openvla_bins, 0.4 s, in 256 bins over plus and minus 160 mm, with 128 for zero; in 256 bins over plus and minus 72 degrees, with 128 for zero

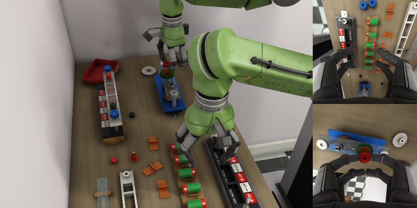R 51 -127 1018, 3 75 66, -37 -60 71, 18, tips 19 -18 131, 18 17 131, -18 9 127, -18 -8 127. L 107 108 681, 4 75 66, -98 15 -11, 56, tips 18 36 147, 18 -36 147, -18 -36 147, -18 36 147. Base. Camera 683, -3 -75 -66

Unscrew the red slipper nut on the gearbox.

128 128 127 128 131 131 35 128 123 130 128 137 132 128 129 128 128 127 128 128 128 128 128 128 128 114 128 128 128 128 128 128 128 128 128 128 128 128 128 128 128
